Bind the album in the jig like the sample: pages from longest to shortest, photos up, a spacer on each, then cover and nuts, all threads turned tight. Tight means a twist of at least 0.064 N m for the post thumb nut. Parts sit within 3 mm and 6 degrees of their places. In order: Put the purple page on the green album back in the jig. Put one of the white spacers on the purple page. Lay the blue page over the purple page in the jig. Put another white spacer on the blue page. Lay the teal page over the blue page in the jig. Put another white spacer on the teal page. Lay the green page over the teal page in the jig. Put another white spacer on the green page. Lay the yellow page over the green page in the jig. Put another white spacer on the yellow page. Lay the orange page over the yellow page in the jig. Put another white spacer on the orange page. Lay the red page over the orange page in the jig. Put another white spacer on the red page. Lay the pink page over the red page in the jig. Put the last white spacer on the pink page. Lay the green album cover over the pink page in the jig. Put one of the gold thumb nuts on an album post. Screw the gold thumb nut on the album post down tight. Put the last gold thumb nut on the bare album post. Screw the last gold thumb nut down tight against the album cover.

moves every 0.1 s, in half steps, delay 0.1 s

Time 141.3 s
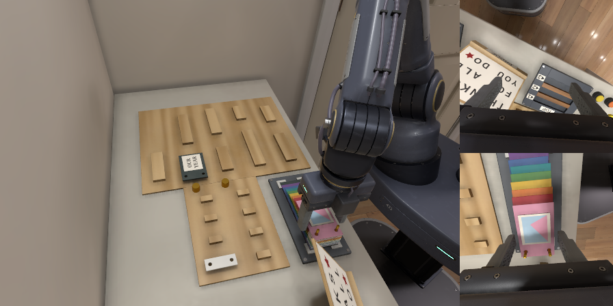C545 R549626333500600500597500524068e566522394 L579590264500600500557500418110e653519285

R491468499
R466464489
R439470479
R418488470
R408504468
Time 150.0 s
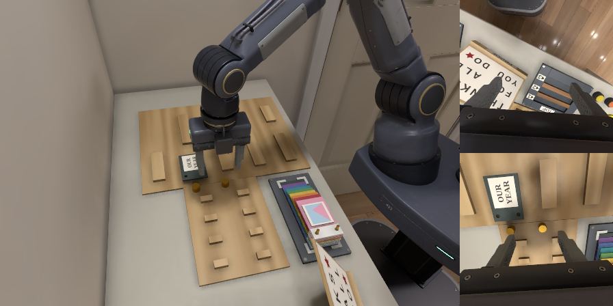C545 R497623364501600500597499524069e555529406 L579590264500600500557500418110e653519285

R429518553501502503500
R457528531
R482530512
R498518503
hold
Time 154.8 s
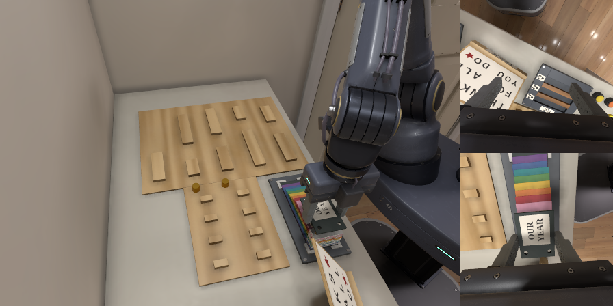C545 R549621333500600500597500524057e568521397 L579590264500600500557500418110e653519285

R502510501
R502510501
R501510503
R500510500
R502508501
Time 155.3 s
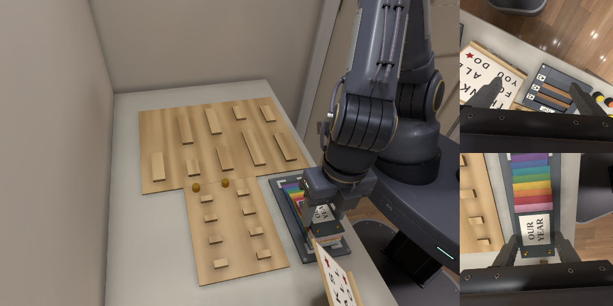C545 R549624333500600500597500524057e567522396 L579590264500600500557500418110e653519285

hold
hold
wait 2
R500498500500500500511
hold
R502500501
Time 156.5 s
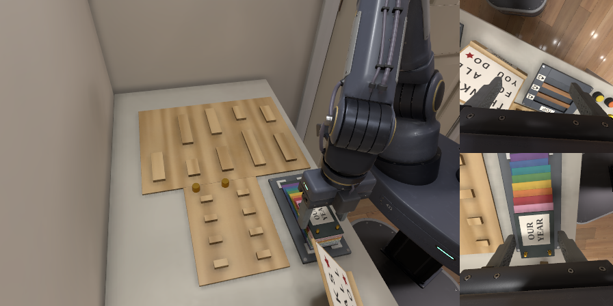C545 R549625333500600500597500524068e566522395 L579590264500600500557500418110e653519285

R490466508499494502460
R464464524499478502460
R439476543500460500460
R420494556500446500467
R412508560500438500500
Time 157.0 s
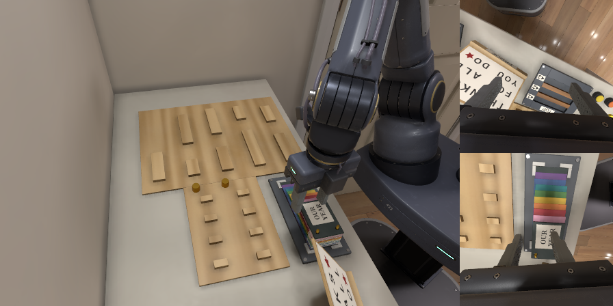C545 R540619339500600500591500542038e567521401 L579590264500600500557500418110e653519285

R411514562500436500500
R412514560500436500500
R411514562500436500500
R412516560500436500500
R417520557499438502500
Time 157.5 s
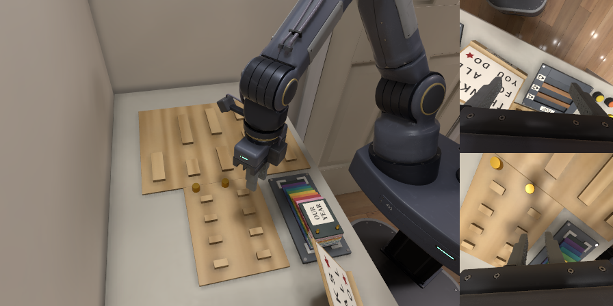C545 R517622354501600500554500584027e561526408 L579590264500600500557500418110e653519285

R427526549501446503500
R454532531501468503500e468528512
R481532514
R497520505
hold
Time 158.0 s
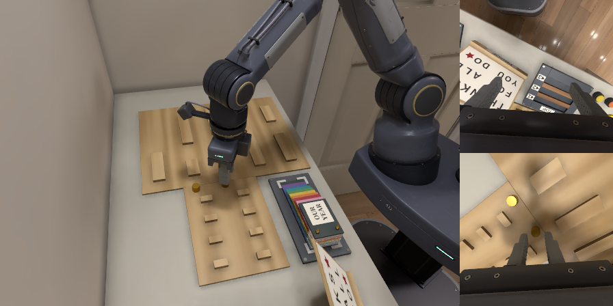C545 R504630363500600500526500597027e553532411 L579590264500600500557500418110e653519285

R503498499500500500500
hold
hold
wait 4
R498500499500524500500
R498504499500544500500
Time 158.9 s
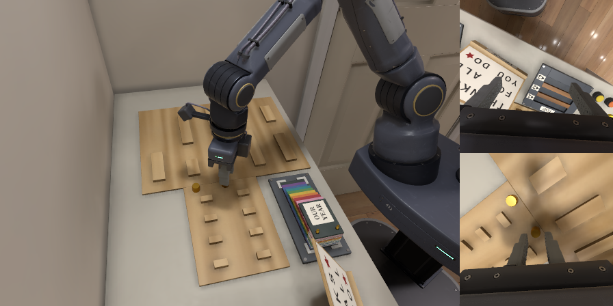C545 R504630363500600500527500596027e552532411 L579590264500600500557500418110e653519285

R498512499500536500500
R502518501
R502518501
R502516501
R502510501
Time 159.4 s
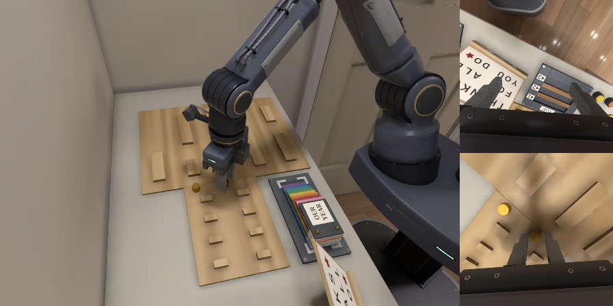C545 R503634363500600500546500589027e551533409 L579590264500600500557500418110e653519285

R502506501500500500485
hold
hold
hold
hold
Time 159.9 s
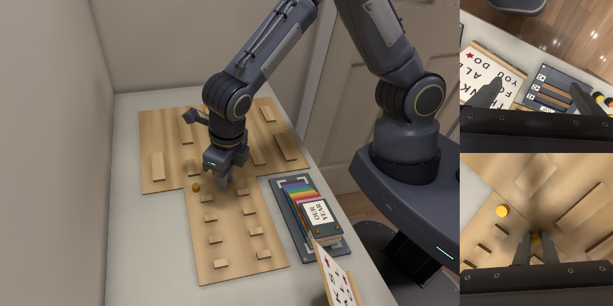C545 R503635363500600500546500589017e550534409 L579590264500600500557500418110e653519285

hold
R503496499500500500493
R503482499500500500504
R503464499
R506442495
R515426489500496500500
R536430469500476500500
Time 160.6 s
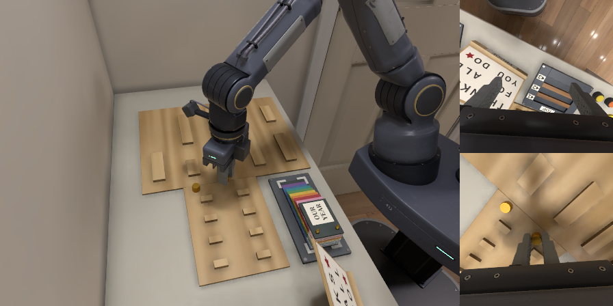C545 R503629362500600500546500589017e553532410 L579590264500600500557500418110e653519285

R557448452500452500500
R572472438500436500500
R578488433500428500500
R582494431500426500500
R582496431500424500500
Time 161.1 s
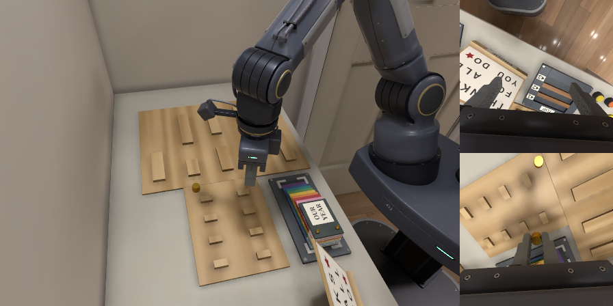C545 R517618350500600500506500600017e558527409 L579590264500600500557500418110e653519285

R582494431500424500500
R582496431500424500500
R580496434498428499500
R572498438498434499500
R555508456498454499500
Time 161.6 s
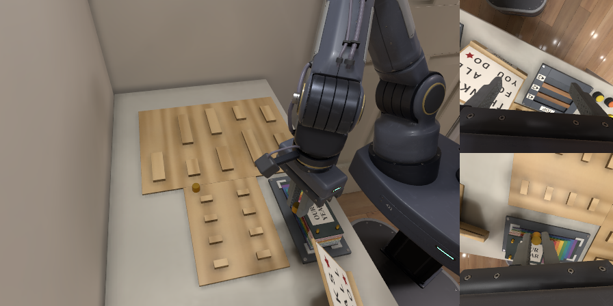C545 R538617332500600500442500582017e557528402 L579590264500600500557500418110e653519285

R532518476500476500500
R513514492
hold
hold
hold
R500500500500500500500
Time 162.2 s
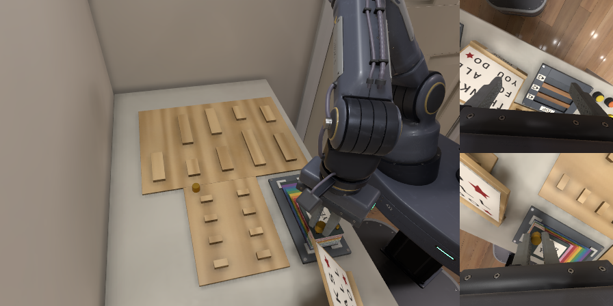C545 R546619326500600500425500567017e555530397 L579590264500600500557500418110e653519285

hold
R501502503
R501504503
R501506503
R502508501
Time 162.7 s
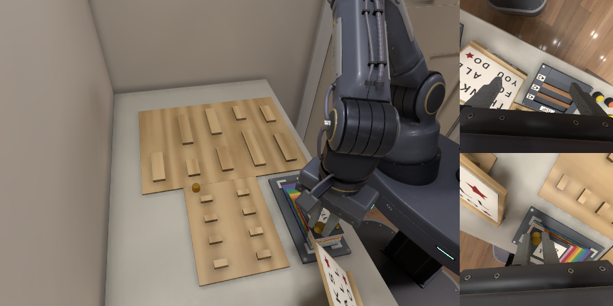C545 R546620326500600500425500567017e554530397 L579590264500600500557500418110e653519285

R502506501
R502504501
R502502501
R502502501
hold
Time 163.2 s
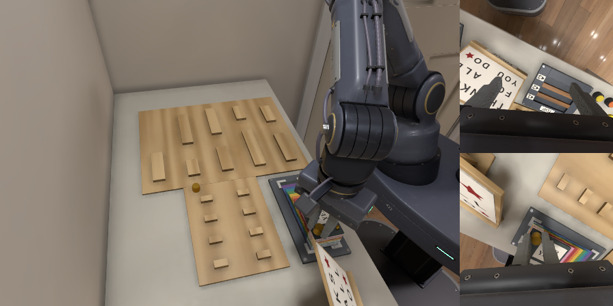C545 R546622326500600500425500567017e554530396 L579590264500600500557500418110e653519285

hold
R502500501500516500500
R502500501500536500500
R502500501500566500500
R502500501500594500500
R502500501499608502500
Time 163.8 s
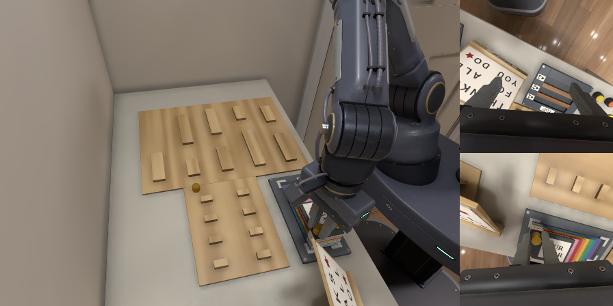C545 R546622326501600500451500587017e555529396 L579590264500600500557500418110e653519285

R502500501499612502500
R502500501500612500500
R502500501500612500500
R502500501500612500500
R502500501500612500500
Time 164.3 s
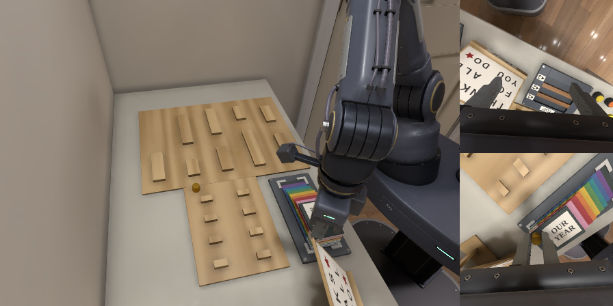C545 R546622326500600500547500588017e561526393 L579590264500600500557500418110e653519285

R502500501500612500500
R502500501500610500500
R502500501500612500500
R502500501500612500500
R502500501500612500500
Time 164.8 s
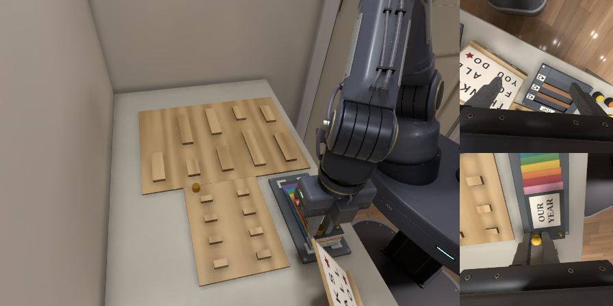C545 R546622326500600500600500508017e566523390 L579590264500600500557500418110e653519285

R502500501500610500500
R502500501500614500500
R502500501500610500500
R502500501500610500500
R502500501500612500500
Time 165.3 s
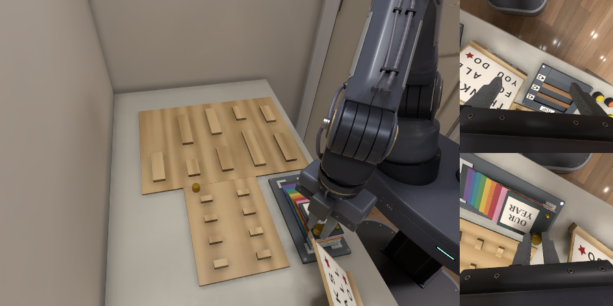C545 R546622326500600500563500422017e571521386 L579590264500600500557500418110e653519285

R502500501500614500500
R502500501500612500500
R502500501500612500500
R502500501500612500500
R502500501500612500500
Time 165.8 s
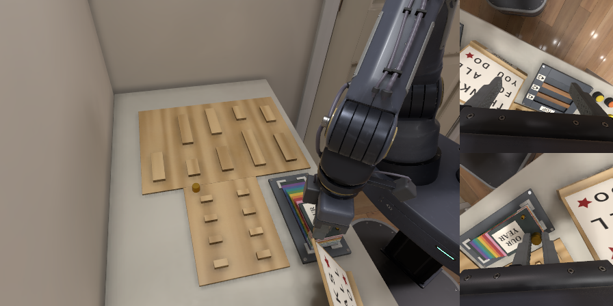C545 R546622326500600500468500405017e577519382 L579590264500600500557500418110e653519285

R502500501499612502500
R502500501499612502500
R502500501500614500500
R502500501500612500500
R502500501500602500510
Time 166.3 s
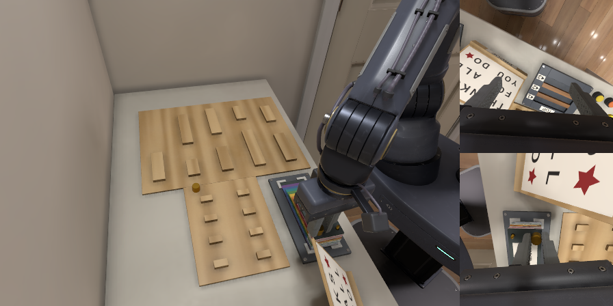C545 R546622326500600500403500476017e583518378 L579590264500600500557500418110e653519285

R502500501500552500507
R502500501500492500500
R502500501500438500500
R502500501500408500500
R499498502500392500500
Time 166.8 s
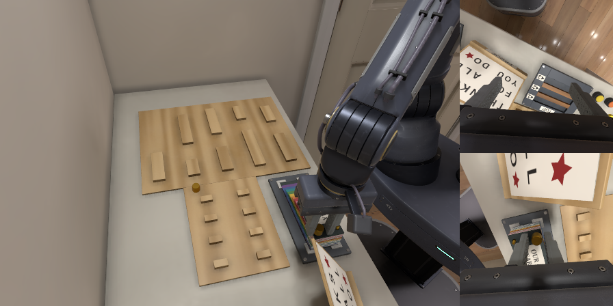C545 R546622326500600500402500482024e585518376 L579590264500600500557500418110e653519285

R501498503500390500500
R502498501500390500500
R502498501500392500500
R502498501500390500500
R501500503500388500500
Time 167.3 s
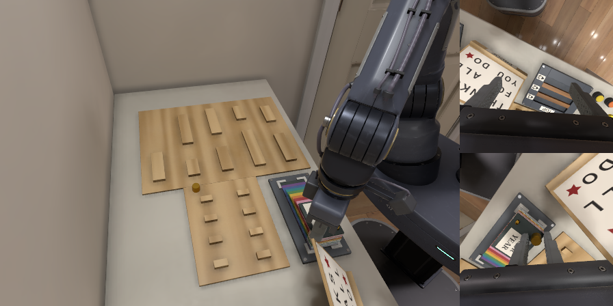C545 R546622326500600500459500409024e579519381 L579590264500600500557500418110e653519285

R501500503500388500500
R501500503500390500500
R502498501500392500500
R502498501500392500500
R500498500500390500500
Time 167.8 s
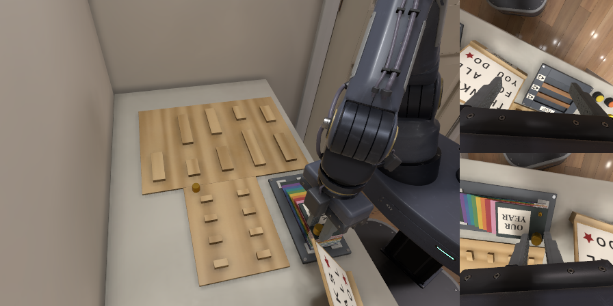C545 R546622326500600500552500415024e573520385 L579590264500600500557500418110e653519285

R500500500500390500500
R502500501500392500500
R502500501500388500500
R502498501500388500500
R502498501500392500500
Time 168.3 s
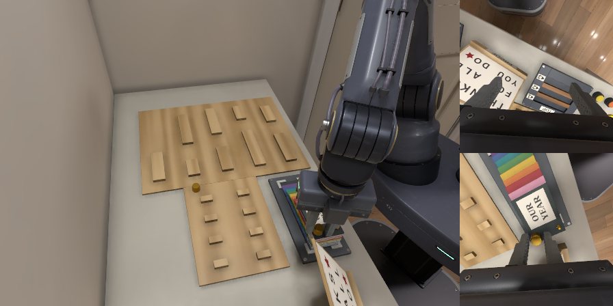C545 R546622326500600500600500496024e567522389 L579590264500600500557500418110e653519285

R502498501500390500500
R501500503500388500500
R502500501500390500500
R502500501500390500500
R502498501500388500500
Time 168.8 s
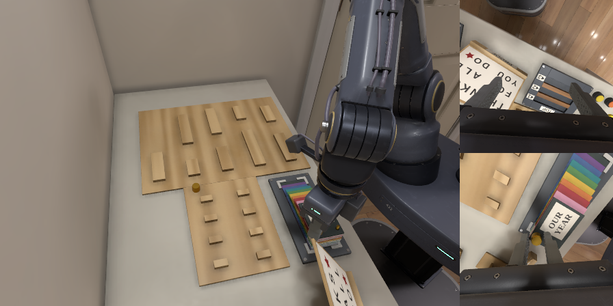C545 R546622326500600500560500580024e562525392 L579590264500600500557500418110e653519285

R502498501500394500488
R502498501500416500500
R502498501500446500500
R502500501500474500500
hold
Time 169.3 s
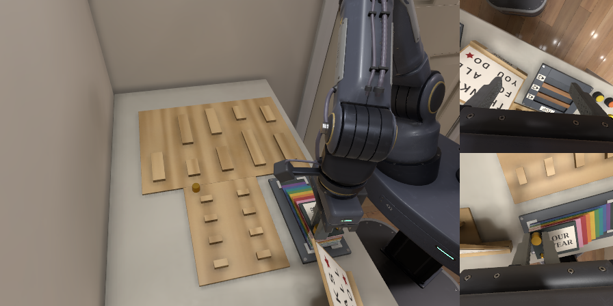C545 R546622326500600500492500600017e558527394 L579590264500600500557500418110e653519285

hold
R502500501500500500493
R502500501500500500504
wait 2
R502500501500546500500
R502500501500592500500
R502500501500616500500
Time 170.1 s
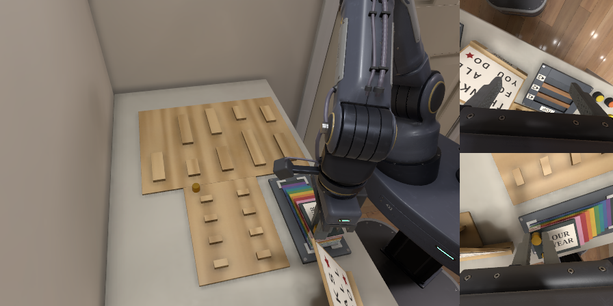C545 R546622326500600500510500599017e558527394 L579590264500600500557500418110e653519285

R502500501499618502500
R502500501500614500500
R502500501500616500500
R502500501500618500500
R502500501500618500500
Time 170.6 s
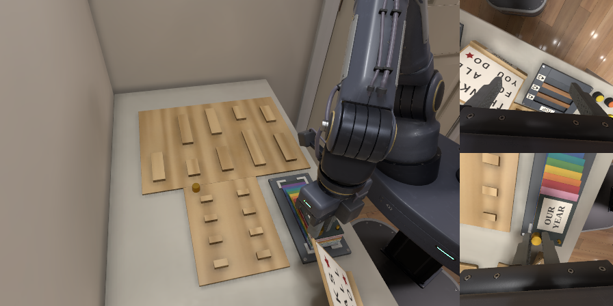C545 R546622326500600500591500542017e564524391 L579590264500600500557500418110e653519285

R502500501500616500500
R500500500500616500500
R500500500500616500500
R502500501500618500500
R502500501500618500500
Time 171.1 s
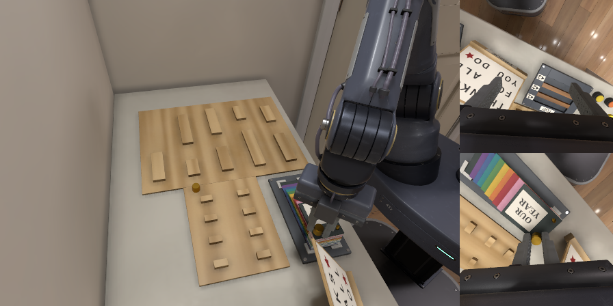C545 R546622326500600500583500444017e569521387 L579590264500600500557500418110e653519285

R502500501500618500500
R502500501500616500500
R502500501500618500500
R502500501500616500500
R502500501500616500500
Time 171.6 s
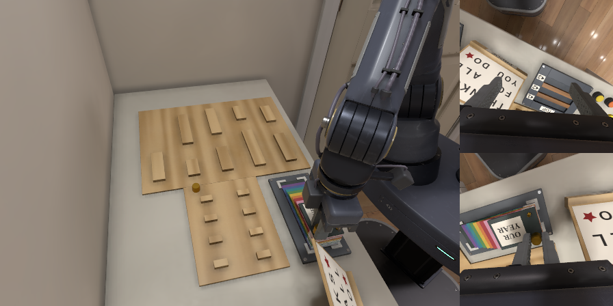C545 R546622326500600500494500400017e575520384 L579590264500600500557500418110e653519285

R502500501500618500500
R502500501500618500500
R502500501500616500500
R502500501500616500500
R502500501500616500500
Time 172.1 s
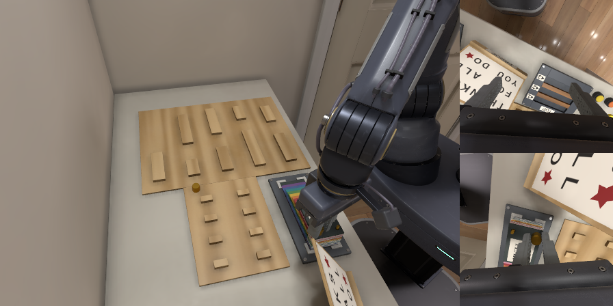C545 R546622326500600500411500455017e582518379 L579590264500600500557500418110e653519285

R502500501500608500510
R502500501502558501507
R502500501502494501500
R502500501500438500500
R499498502498406499500
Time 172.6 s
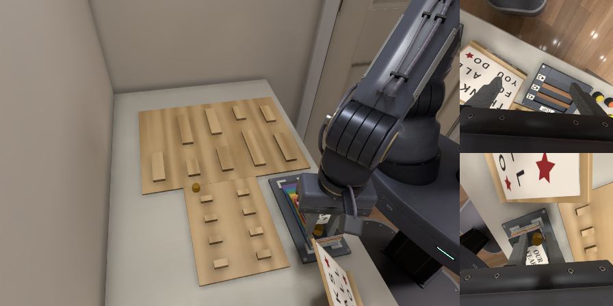C545 R546622325500600501400500499025e587518375 L579590264500600500557500418110e653519285

R499498502500394500500
R501498503500390500500
R502498501500390500500
R502498501500390500500
R502500501500392500500
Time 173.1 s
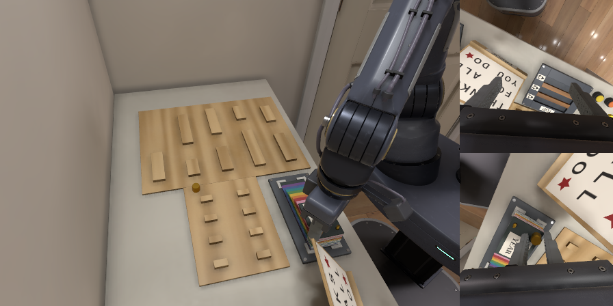C545 R546622326500600500442500418024e580519380 L579590264500600500557500418110e653519285

R501498503500388500500
R501498503500390500500
R502498501500390500500
R502500501500390500500
R502500501500392500500
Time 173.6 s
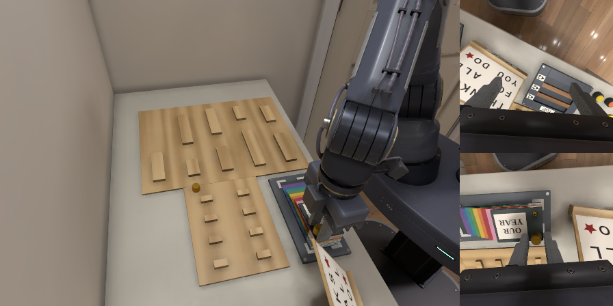C545 R546622326500600500536500407024e574520384 L579590264500600500557500418110e653519285

R502500501500392500500
R502498501500388500500
R502498501500390500500
R501498503500390500500
R502500501500390500500
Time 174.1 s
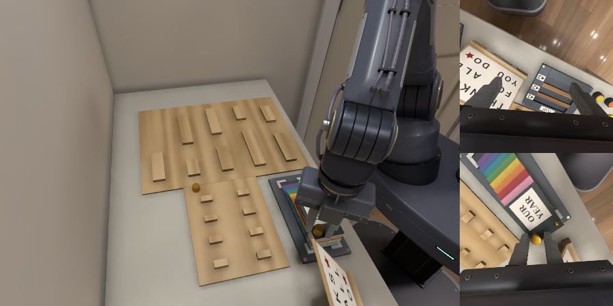C545 R546622326500600500597500476024e568522388 L579590264500600500557500418110e653519285

R502500501500388500500
R502500501500392500500
R500498500500390500500
R502498501500390500500
R502500501500390500500
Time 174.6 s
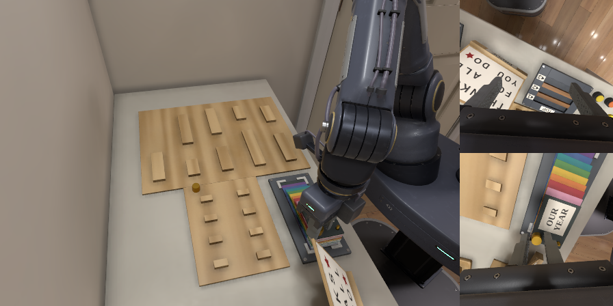C545 R546622325500600500574500568024e563524391 L579590264500600500557500418110e653519285

R502500501500390500500
R502498501500396500488
R502498501500416500500
R501498503500454500500
R502500501500520500500
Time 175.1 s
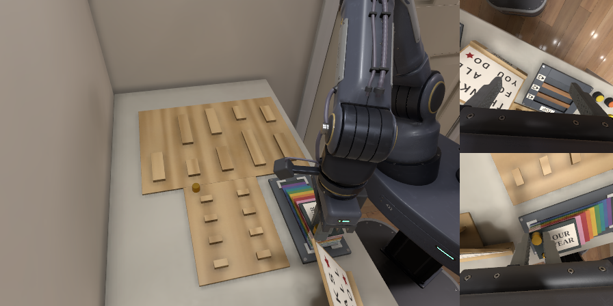C545 R546622326500600500498500600018e558527394 L579590264500600500557500418110e653519285

R502500501499580502500
R502500501499610502500
R502500501500618500493
R502500501500616500500
R502500501500616500504
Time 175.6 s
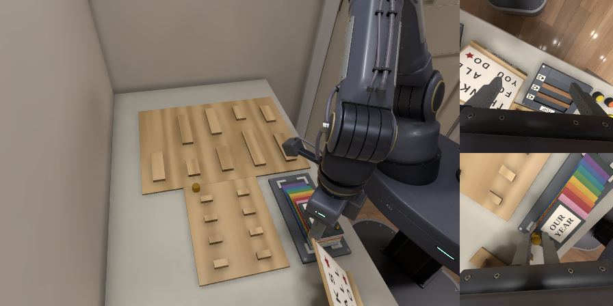C545 R546622326500600500567500575017e562525392 L579590264500600500557500418110e653519285

R502500501500616500500
R502500501500616500500
R502500501500616500500
R502500501500616500500
R502500501500618500500
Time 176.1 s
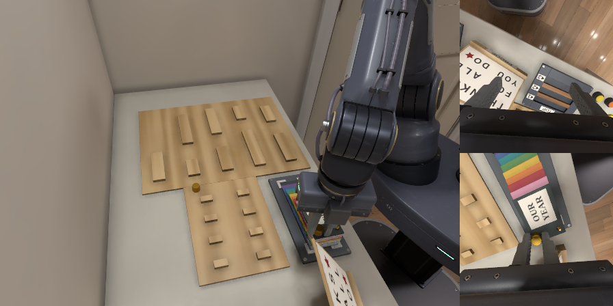C545 R546622326500600500598500481017e567522389 L579590264500600500557500418110e653519285

R502500501500616500500
R502500501500618500500
R502500501500616500500
R502500501500616500500
R502500501500618500500
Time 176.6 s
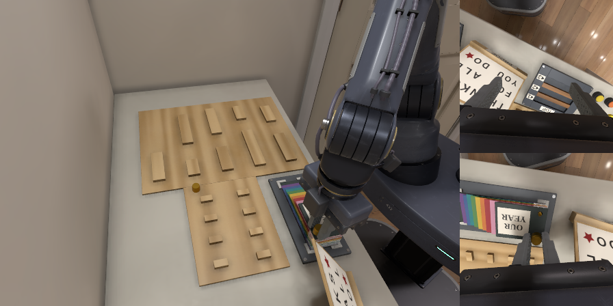C545 R546622326500600500534500406017e573520385 L579590264500600500557500418110e653519285

R502500501500618500500
R502500501500616500500
R502500501500616500500
R502500501500616500500
R502500501500616500500
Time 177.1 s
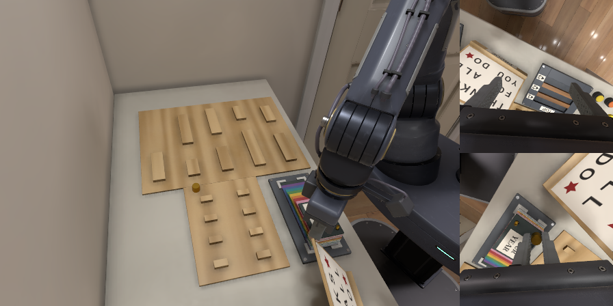C545 R546622326501600500437500423017e579519381 L579590264500600500557500418110e653519285

R502500501500618500500
R502500501502616501500
R502500501502610501500
R502498501500570500500
R502498501499528502500
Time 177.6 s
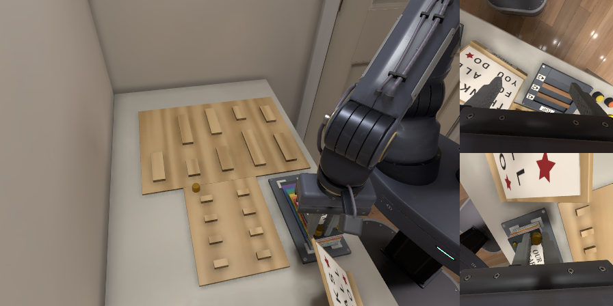C545 R546622326500600500401500510017e586518375 L579590264500600500557500418110e653519285

hold
R502498501500500500500
hold
hold
R502500501500484500510
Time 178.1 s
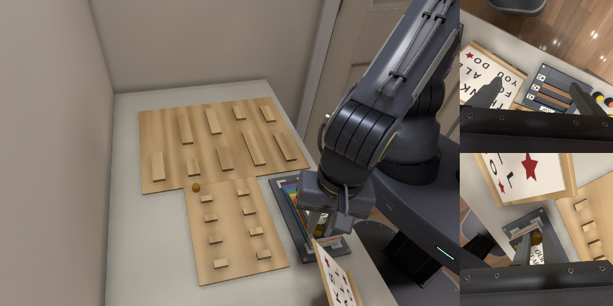C545 R546622326500600500401500516017e587518374 L579590264500600500557500418110e653519285

R502500501500464500507
R502500501500432500500
R502500501500404500500
R499498502500392500500
R501498503500386500500
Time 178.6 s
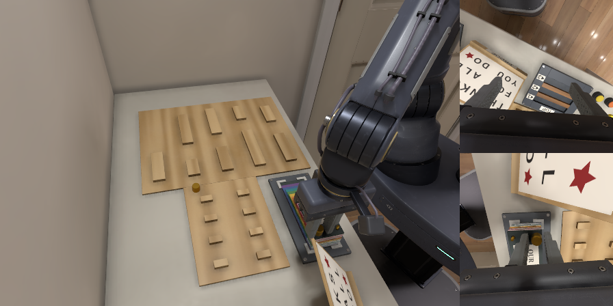C545 R546623326500600501407500463024e584518376 L579590264500600500557500418110e653519285

R502498501498386499500
R502498501498388499500
R500500500500386500500
R501498503500388500500
R501498503500386500500
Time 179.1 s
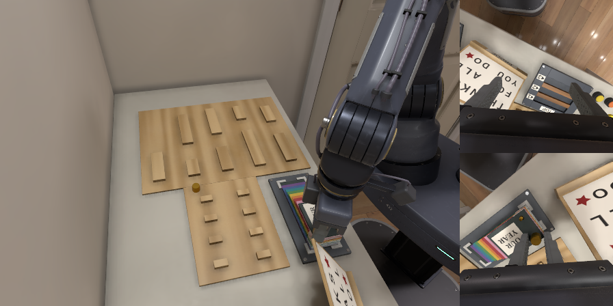C545 R546623325500600500482500402024e577519382 L579590264500600500557500418110e653519285

R501498503500386500500
R502500501500388500500
R502500501500386500500
R502500501500384500500
R502498501500386500500
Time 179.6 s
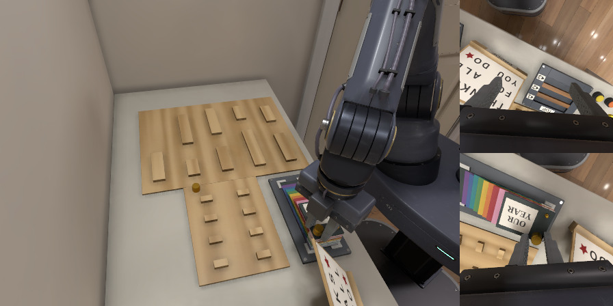C545 R545623326500600500573500432024e571521386 L579590264500600500557500418110e653519285

R502498501500386500500
R502498501500386500500
R502500501500388500500
R502500501500386500500
R502500501500386500500
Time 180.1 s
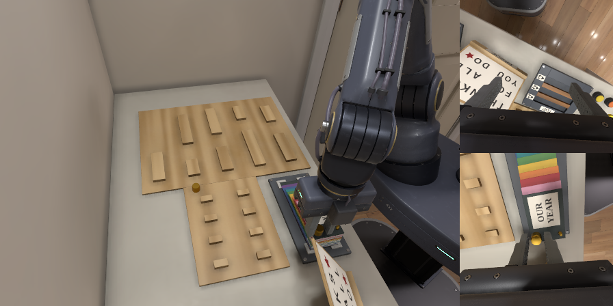C545 R546622326500600500597500525024e566523390 L579590264500600500557500418110e653519285

R502500501500384500500
R502498501500386500500
R502498501500386500500
R501498503500386500500
R499500502500392500486
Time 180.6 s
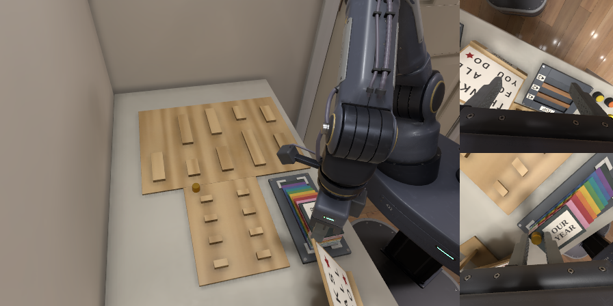C545 R546622326500600500530500595024e560526393 L579590264500600500557500418110e653519285

R500500500498414499500
R502498501498450499500
R502498501500514500500
R502498501500572500500
R503498499500602500500
